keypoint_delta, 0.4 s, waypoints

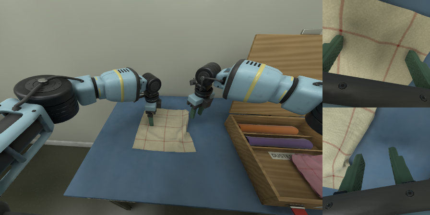R 173 380 374, 1 100 0, 87 -1 50, 39. L -45 437 412, 0 100 0, 11 0 99, 98. Base. Head 5 42. Camera 450, 0 67 74, 100 0 0

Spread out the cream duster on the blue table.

R493497469510500487490500512 L487504501496501502499499493 B500500500 E500500
